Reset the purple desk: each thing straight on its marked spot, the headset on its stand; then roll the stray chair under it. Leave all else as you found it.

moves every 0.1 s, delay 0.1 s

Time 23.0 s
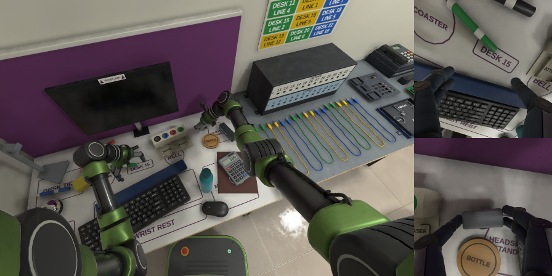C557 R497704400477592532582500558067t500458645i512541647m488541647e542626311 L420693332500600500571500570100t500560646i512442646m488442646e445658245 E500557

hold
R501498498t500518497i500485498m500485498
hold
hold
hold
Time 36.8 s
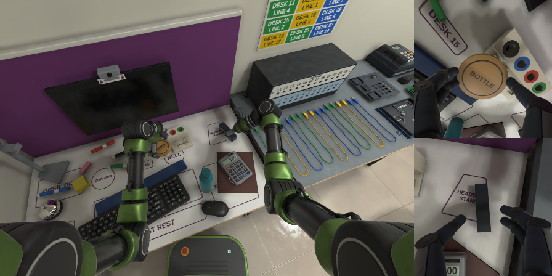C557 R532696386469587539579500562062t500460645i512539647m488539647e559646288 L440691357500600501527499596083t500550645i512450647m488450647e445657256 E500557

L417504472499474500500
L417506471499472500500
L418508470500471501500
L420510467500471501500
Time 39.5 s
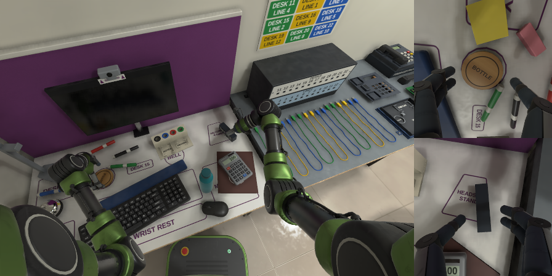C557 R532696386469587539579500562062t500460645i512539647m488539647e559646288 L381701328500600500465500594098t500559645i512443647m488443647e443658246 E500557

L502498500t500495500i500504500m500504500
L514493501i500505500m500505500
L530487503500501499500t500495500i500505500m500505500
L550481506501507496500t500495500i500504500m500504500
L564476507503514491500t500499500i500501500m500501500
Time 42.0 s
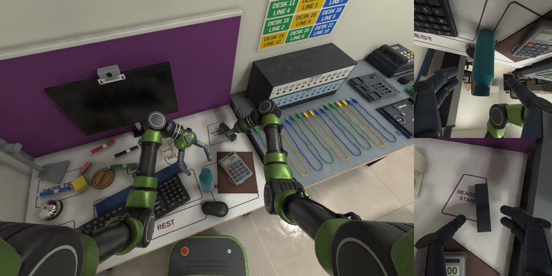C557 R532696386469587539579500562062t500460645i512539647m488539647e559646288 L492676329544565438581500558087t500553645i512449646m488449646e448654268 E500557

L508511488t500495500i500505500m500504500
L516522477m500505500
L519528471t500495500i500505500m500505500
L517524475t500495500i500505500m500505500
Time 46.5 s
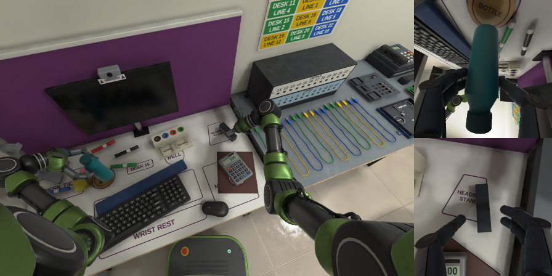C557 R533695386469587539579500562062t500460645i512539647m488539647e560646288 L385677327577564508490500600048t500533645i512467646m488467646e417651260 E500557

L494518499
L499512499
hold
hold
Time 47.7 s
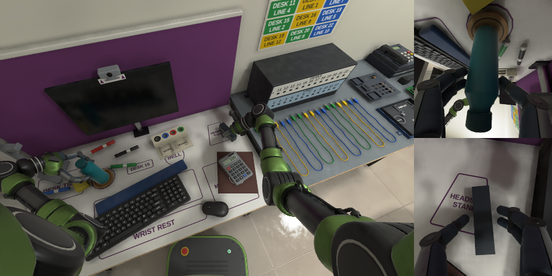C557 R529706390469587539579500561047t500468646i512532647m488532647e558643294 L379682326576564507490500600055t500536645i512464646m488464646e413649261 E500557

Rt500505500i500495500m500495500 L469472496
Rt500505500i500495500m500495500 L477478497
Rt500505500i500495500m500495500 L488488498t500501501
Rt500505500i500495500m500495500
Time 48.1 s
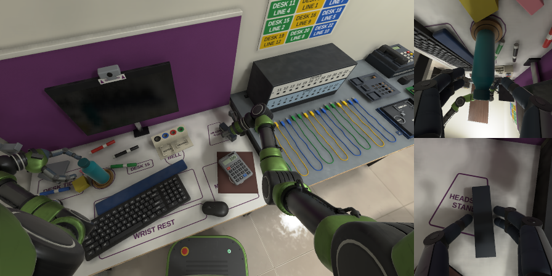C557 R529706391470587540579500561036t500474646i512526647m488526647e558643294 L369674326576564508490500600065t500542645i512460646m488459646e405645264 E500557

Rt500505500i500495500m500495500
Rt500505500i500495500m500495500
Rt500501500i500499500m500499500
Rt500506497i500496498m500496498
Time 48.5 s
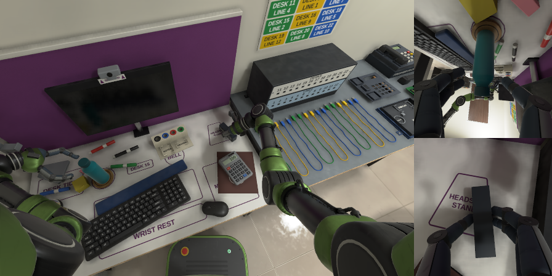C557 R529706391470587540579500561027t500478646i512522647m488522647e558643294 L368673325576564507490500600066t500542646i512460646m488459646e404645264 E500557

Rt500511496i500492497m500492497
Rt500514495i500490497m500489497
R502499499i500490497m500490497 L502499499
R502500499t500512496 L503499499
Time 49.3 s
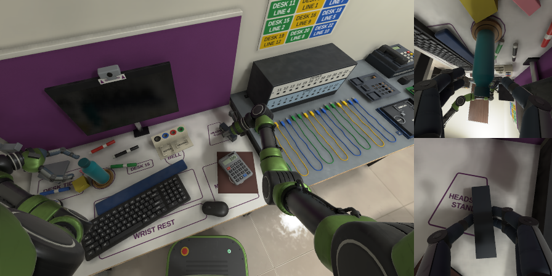C557 R529707391470587540579500561025t500479645i512521646m488521647e558643294 L369673325576564508490500600066t500542646i512460646m488459646e405645264 E500557

hold
R498487498 L494487495504500506500t500495500i500505500m500505500
R493477495 L485474491507500512500
R475478486 L471455489508500520500t500495500
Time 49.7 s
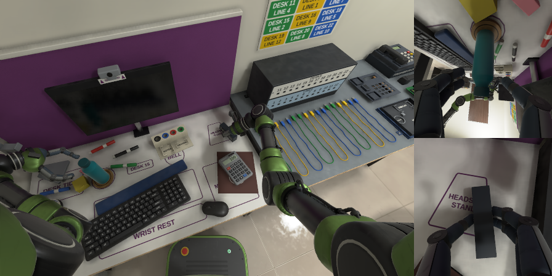C557 R528705390470587540580500560025t500479645i512521646m488521647e558643293 L368672325574567509490498600062t500540646i512462647m488461646e405645263 E500557

R457489475 L459444490506501524500t500497499
R443500466 L449440498504501530500t500493499i500505500m500505500
R440505463 L443444508502501533500t500499500i500501500m500501500
R445499466 L440454523500501538500
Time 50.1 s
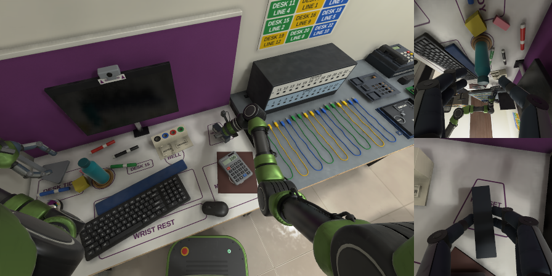C557 R516701384470587540580500560025t500479645i512521646m488521647e554647286 L355657323555582513493489599053t500535645i512465647m488465646e399642264 E500557

R453493471 L438463533498501540500
R468498481 L438470532494501538500i500499500
R481511488 L441476523490501532500t500501500
R493518494 L458494512490501518500
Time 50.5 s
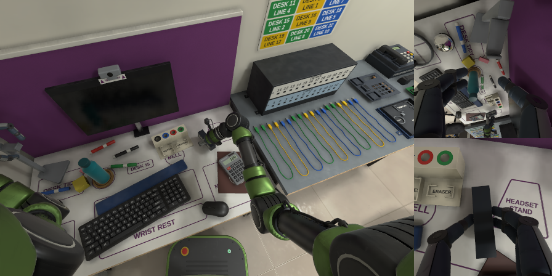C557 R499700374470587540580500560025t500479645i512521646m488521647e550651278 L333643332514598511499489599053t500536646i512465647m488465646e391633272 E500557

R498517497 L477512504492500506500
R500510498 L493518500
R501505499 L499511499498500499500
hold
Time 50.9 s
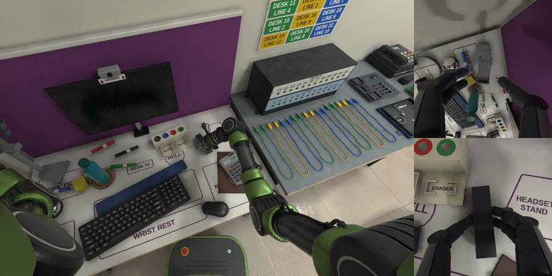C557 R497706372470587540580500560025t500479645i512521646m488521647e549651277 L321645335500600500501500600054t500536646i512465647m488465646e387627277 E500557

R502500499
hold
Rt500509497i500492498m500492498 L501501499t500496500i500504500m500504500
R501499499t500503499i500497499m500497499 L501509499t500495500i500505500m500505500
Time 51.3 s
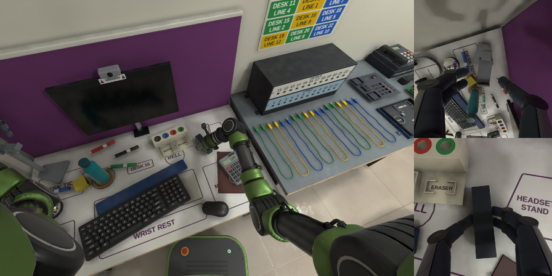C557 R497707372470587540580500560025t500479645i512521646m488521647e549651277 L321645335500600500501500600054t500536646i512465647m488465646e387627277 E500557

R501498499t500499500i500501500m500501500 L501517499t500495500i500505500m500505500
Rt500498500i500502500m500502500 L501522499t500495500i500505500m500505500
R501496498t500497500i500503500m500503500 L501520499t500495500i500505500m500505500
R504490495t500496500i500504500m500504500 L501513499t500495500i500505500m500505500
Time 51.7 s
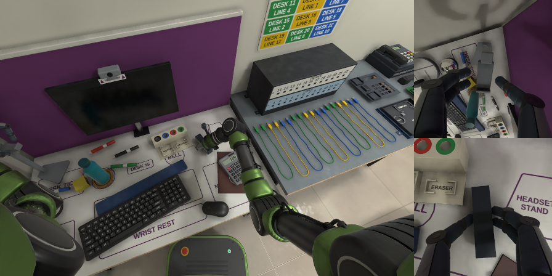C557 R497706372470587540580500560029t500477645i512523647m488523647e549651277 L321651335500600500501500600042t500530646i512471647m488471647e388629277 E500557

R506482491t500494500i500505500m500506500 Lt500495500i500505500m500505500
R510474487i500504500 Lt500495500i500505500m500505500
R511469486 Lt500495500i500505500m500505500
R509476489m500501500 Lt500499500i500505500m500505500
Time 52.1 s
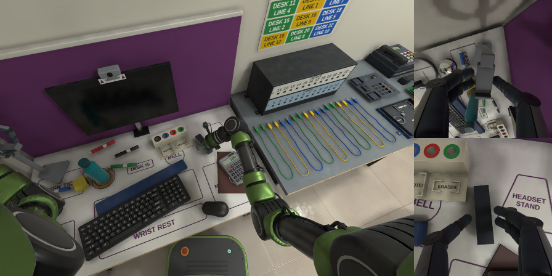C557 R499700369470587540580500560040t500471645i512528647m488529647e550652274 L321654335500600500501500600030t500524646i512477647m488477647e389630276 E500557

R505487494t500499500i500501500 Li500505500m500505500
Lt500501500i500505500m500505500
Li500505500m500505500
Lt500495498i500503499m500503499
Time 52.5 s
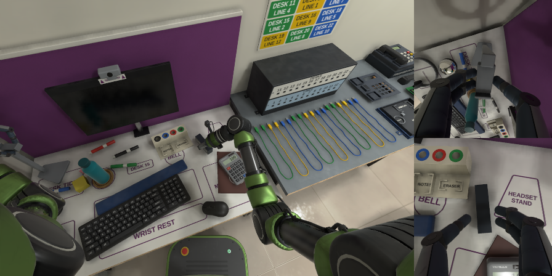C557 R501696368470587540580500560042t500470645i512529647m488529647e551653272 L321654335500600500501500600026t500525646i512482647m488482647e389630276 E500557

Lt500485495i500508497m500508497
Lt500477491i500514494m500514494
Lt500476490i500517493m500517493
Li500518493m500518493
hold
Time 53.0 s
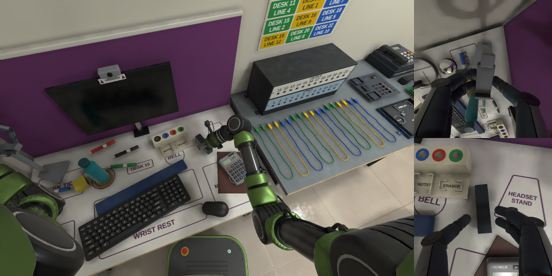C557 R501696368470587540580500560042t500470645i512529647m488529647e551653272 L321654335500600500501500600022t500522645i512483646m488483646e389630276 E500557

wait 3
L501497499
hold
hold
R502498497508493497500t500491500i500509500m500508500 L506485500502500502500
R504497493517485494500t500483500i500517500m500517500 L515474503503501504500
R509495487527474489500t500479500i500521500m500521500 L537469511504505505500
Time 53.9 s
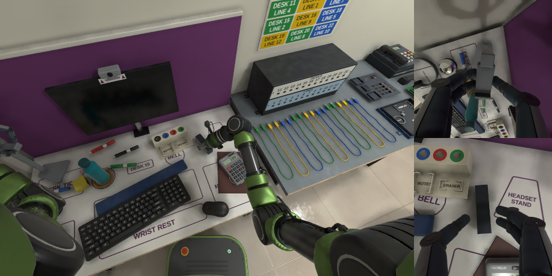C557 R502695367470584544575493565057t500462645i512536647m488536647e552654269 L323651335498600501501499600022t500522645i512483646m488483646e391631276 E500557

R514492481533466486500 L559472518504509505500
R520490477535459482500 L576481522504513504500
R524489474534456480500 L582486523503513503500
R528489473532454479500 L584491522502513501500
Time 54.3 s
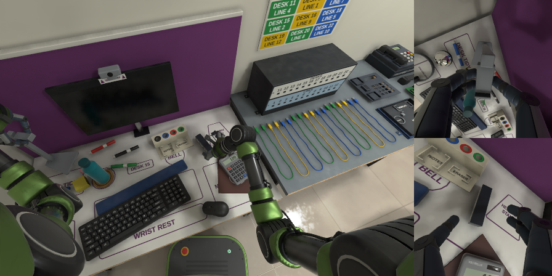C557 R506693362462571559543457579086t500448645i512551647m488551647e554656260 L341644342493600506512495599022t500522645i512483646m488483646e398636277 E500557

R530489472530453478500 L584492521502513500500
R534490472527452477500 L584492518502513500500
R536491472525451475500 L584491517502512500500
R539492472522450474500 L584490515502512500500
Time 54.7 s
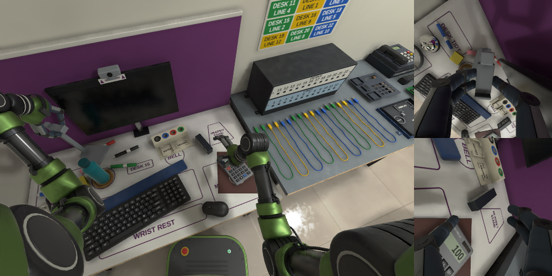C557 R516689352446562557485426566087t500447645i512551647m488551647e556658249 L369642349493599509527494596022t500522645i512483647m488483646e411643279 E500557

R540492472519450473500 L585489514502512499500
R542494471516450472500 L585488513501512499500
R542495470514449471500 L585488512501512499500
R542497469512449469500 L584487512501512499500
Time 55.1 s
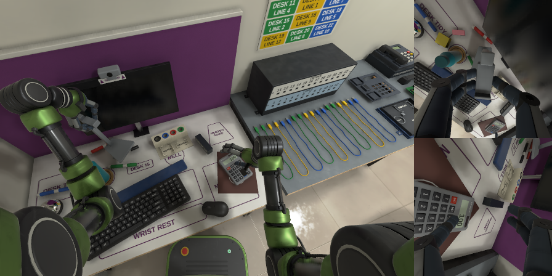C557 R529687343438570536433429522087t500447645i512551647m488551647e557658243 L398639355495599511541492591022t500522645i512483647m488483646e423647280 E500557

R541499467510449468500 L584487512501512498500
R539502465507450467500 L584487512501512498500
R537505462504451466500 L584487512501512498500t500478492i500519492
R534509459501451465500 L584488513501513498500
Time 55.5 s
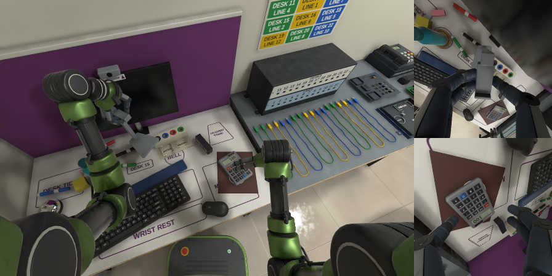C557 R545688329458590509415464461087t500447645i512551647m488551647e557658235 L431635360498599512555491583022t500522645i512483647m488483646e436647284 E500557

R531513456498452464500 L584489514500513499500
R526517453496455464500 L584491516500513499500
R521520453495459465500 L583492518500513499500
R516520457495468472500 L582495520500514499500
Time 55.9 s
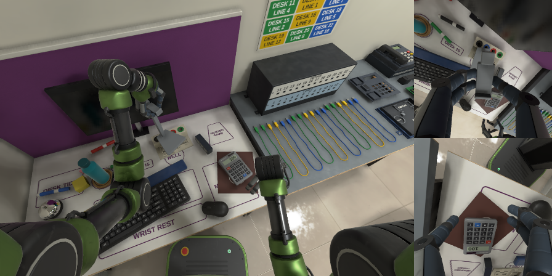C557 R555692315494600494436492424087t500447645i512551647m488551647e559656224 L456633365500599511565492575022t500522645i512483647m488483646e444645289 E500557

R511518464496479481500 L581498523500515499500
R507512477497489490500 L580503527499515499500
R503506488 L578508531499516500500
L574514536498517500500
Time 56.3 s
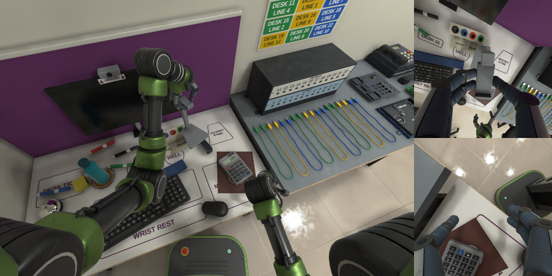C557 R559698304519598491456500410087t500447645i512551647m488551647e566652212 L484634374502600509578493563022t500522645i512483646m488483646e456640296 E500557

L570520539498517501500
L559525539498517501500
L548529535497516501500
L531529525497514501500
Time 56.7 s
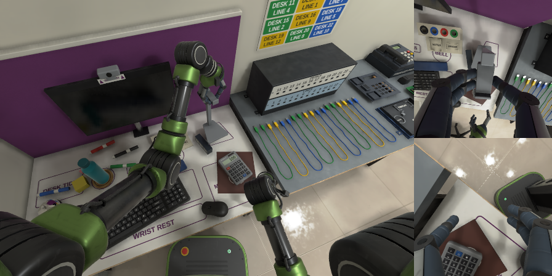C557 R559698304519598491457500410087t500447645i512551647m488551647e566652211 L508642387501600505589497546022t500522645i512483646m488483646e466631304 E500557

L517527515496510502500
L505522507498506501500
L500517503
L498510501
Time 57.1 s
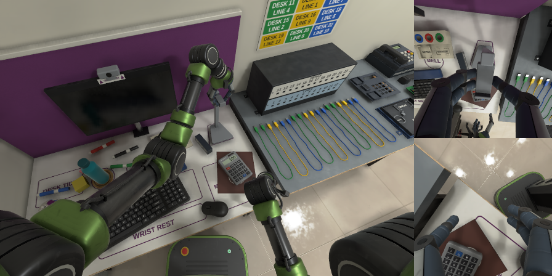C557 R559698304519598491457500410087t500447645i512551647m488551647e566652211 L514652392500600500594500535022t500522645i512483646m488483646e470625309 E500557

hold
L498502499500500500500
hold
hold
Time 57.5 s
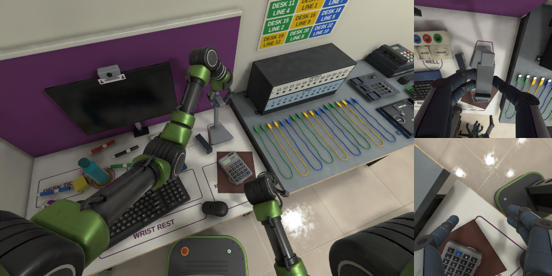C557 R559698304519598491457500410087t500447645i512551647m488551647e566652211 L514653393500600500594500535022t500522645i512483646m488483646e470625310 E500557

hold
hold
R498500500
hold
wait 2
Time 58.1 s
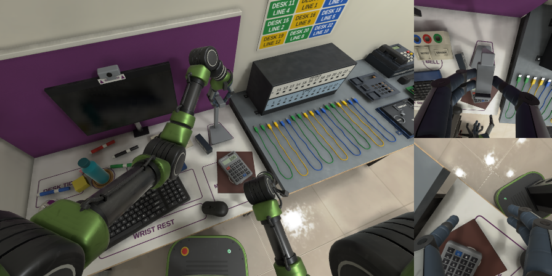C557 R559698304519598491457500410087t500447645i512551647m488551647e566652212 L514653393500600500594500535022t500522645i512483646m488483646e470625310 E500557

L500500499t500484494i500514494m500514494
L500497499t500494498i500505498m500505498
L501496499t500501500i500499500m500499500
L500494499t500502500i500498500m500498500
L500484499t500503500i500497500m500497500
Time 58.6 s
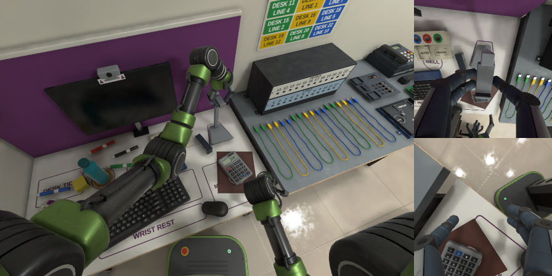C557 R559698304519598491457500410087t500447645i512551647m488551647e567652211 L515652393500600500594500535026t500524645i512481647m488481647e471625310 E500557

L498474498502500501500t500504500i500496500m500496500
L493464497510503508500t500511500i500486500m500487500
L483462495519506518500t500516500i500482500m500482500
L464473491528511530500t500511500
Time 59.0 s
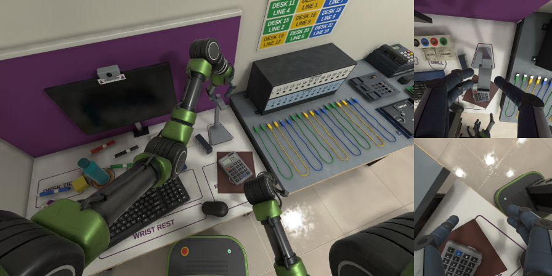C557 R559698304519598491457500410087t500447645i512551647m488551647e567652211 L514644393495600507594502533042t500532645i512472647m488473647e471624310 E500557

L445486487532514539500
L428500483530517545500
L419506481526517548500
L416510479519518550500
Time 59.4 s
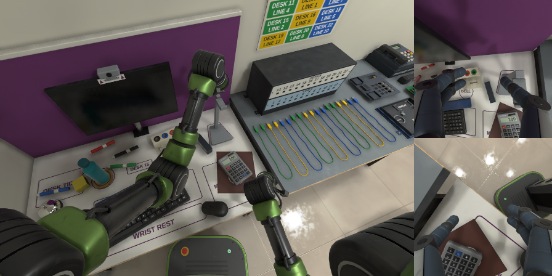C557 R559698304519598491457500410087t500447645i512551647m488551647e566652211 L494639390458580544591534524061t500540645i512462647m488462646e472635299 E500557

L415512477514518550500
L416513474507518551500
L417513470502518551500
L418511466496519552500
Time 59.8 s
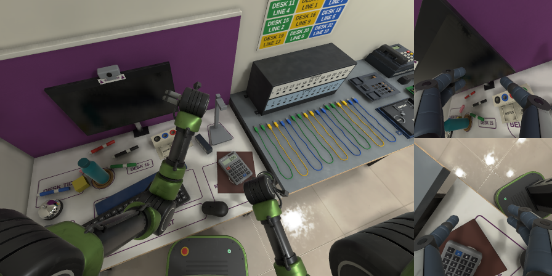C557 R559698304519598491457500410087t500447645i512551647m488551647e567652212 L465642383435539566562577515061t500540645i512461647m488461646e462649278 E500557

L419510461491519552500
L421508456484519551500
L424506452478519549500
L427505447472519545500
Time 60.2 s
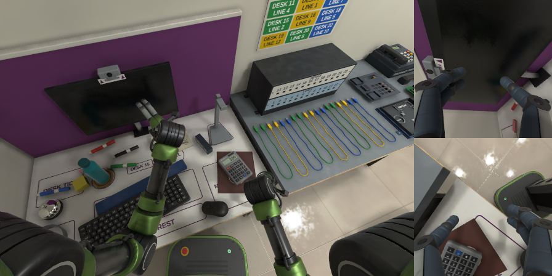C557 R559698304519598491457500410087t500447645i512551647m488551647e567652212 L438644370439508579508600496061t500540645i512461646m488461646e450657254 E500557

L430505443467518541500
L433505440462517536500
L435505438458517532500
L438506437455517526500
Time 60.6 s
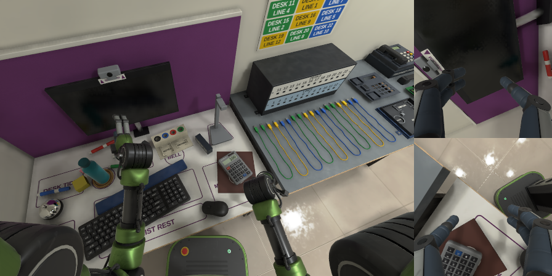C557 R559698305519598491457500410087t500447645i512551647m488551647e567652212 L414645351453515587458583463061t500540645i512461646m488461646e446657233 E500557

L440508435453516520500
L443511435451515514500
L444514435450514509500
L445517435451514505500
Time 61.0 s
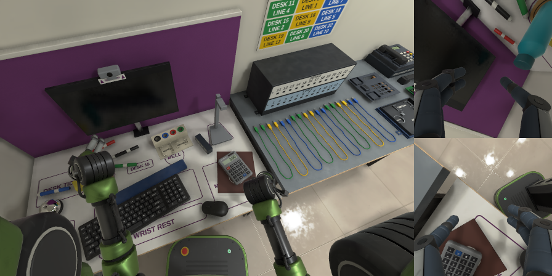C557 R559698305519598491457500410087t500447645i512551647m488551647e567652212 L394649329463552577432541439061t500540645i512461646m488461646e451656227 E500557

L445520436452513501500
L446524436453512496500
L447526436454511493500
L448529437455511489500
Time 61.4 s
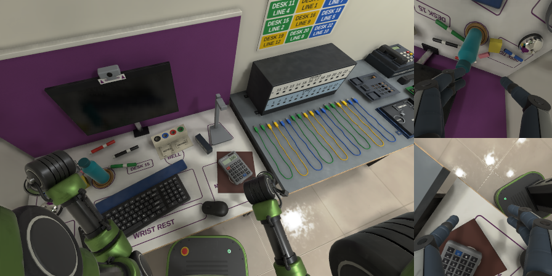C557 R559698305519598491457500410087t500447645i512551647m488551647e567652212 L376657307473586542422506438061t500540645i512461646m488461646e450658238 E500557

L449532437457511487500
L450535438458510484500
L451537438460509482500
L452539439461509480500
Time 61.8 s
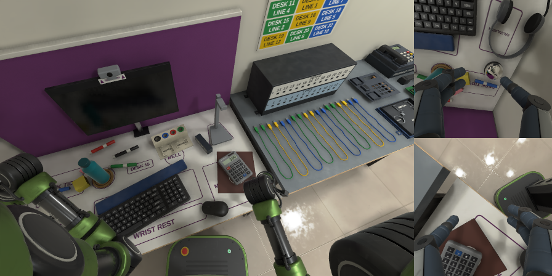C557 R559698305519598491457500410087t500447645i512551647m488551647e567652212 L359668284491600497414491450061t500540645i512461646m488461646e440658248 E500557

L453541439463508479500
L457543441465507478500
L462543444470506479500
L471539451479504485500
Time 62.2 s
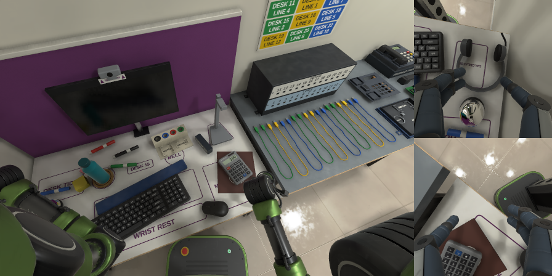C557 R559698305519598491457500410087t500447645i512551647m488551647e567652212 L343684261516586452407497463061t500540645i512461646m488461646e424654254 E500557

L481533460489503492500
L492526471496501497500
L499520480
L500513487t500503500
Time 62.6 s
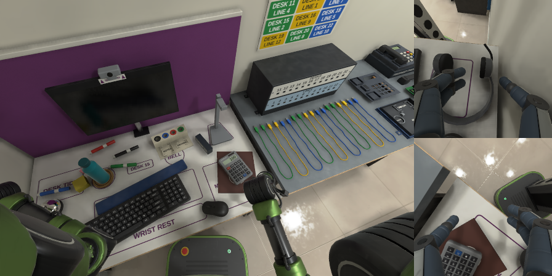C557 R559699304519598491457500410087t500447645i512551647m488551647e566652212 L338693250521579443406499465059t500538646i512461646m488461646e422654253 E500557

hold
Lt500504500
hold
hold
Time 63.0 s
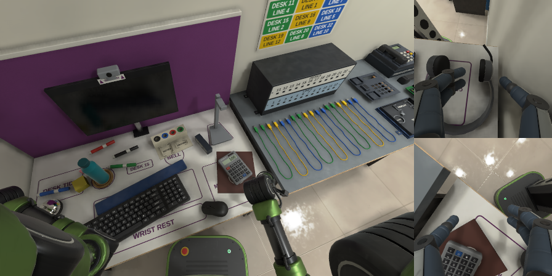C557 R559699304519598491457500410087t500447645i512551647m488551647e566652212 L338695248520579442406499466060t500539646i512461646m488461646e423654252 E500557

L500512490t500495500i500505500m500505500
L502521483
L505527479t500495499i500505500m500505500
L505524481t500494499i500505500m500505500
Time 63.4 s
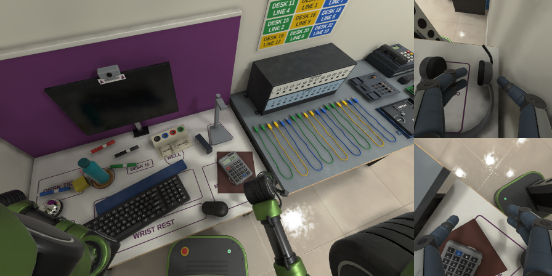C557 R559698304519598491457500410087t500447645i512551647m488551647e567652212 L339699245520579442406499466051t500533646i512465647m488465646e424655251 E500557

L503517487t500495500i500505500m500505500
Lt500495500i500505500m500505500
Lt500495500i500505500m500505500
Lt500495500i500505500m500505500
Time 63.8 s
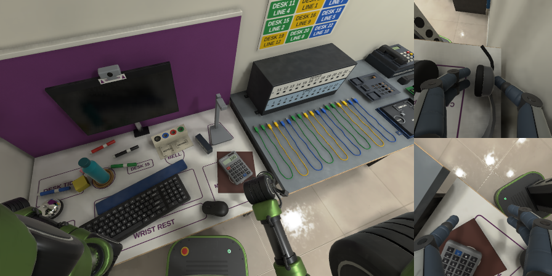C557 R559698305519598491457500410087t500447645i512551647m488551647e567652212 L341704242521579443406499465039t500526645i512470647m488470647e426655250 E500557

L501500499t500495500i500505500m500505500
L501500499500500500500t500495500i500505500m500505500
Lt500495500i500505500m500505500
L501499499t500501500i500501500m500501500
